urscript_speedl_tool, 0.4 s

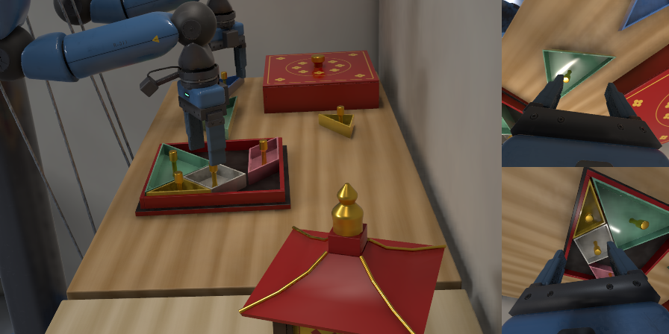R -109 469 1149, 0 100 0, -47 0 88, 78. L -91 471 1604, 0 100 0, 82 0 58, 78. Base. Camera 573, -3 40 91, 100 7 0

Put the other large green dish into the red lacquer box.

speedl(in_tool([0.159, -0.200, -0.042, 0.00, 0.00, 0.00]), a=5) # right
rq_move(43) # right
speedl(in_tool([-0.033, -0.089, 0.049, 0.00, -0.01, 0.21]), a=5) # left
rq_move(43) # left
set_base([0.000, 0.000, 0.000])
